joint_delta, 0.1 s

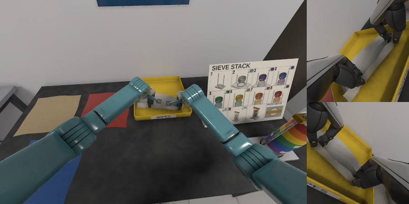R joints 43 12 -37 78 7 -72 39, 606 -139 803, 0 0 -100, 100 -7 0, 0, tips 14 39 126, 21 51 126, 4 52 126. L joints 59 0 -52 54 23 -60 28, 627 16 803, -5 1 -100, -96 27 5, 0, tips 15 -35 126, 21 -50 126, 4 -49 126. Torso joints 298. Base. Head 0 48. Camera 150 0 1352, 67 0 -74, 0 -100 0

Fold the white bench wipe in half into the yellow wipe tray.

R500500500499500501500500t502514495i499492497m500496498 L500500500499500501500500t501485495i499510496m500506497 B500500500
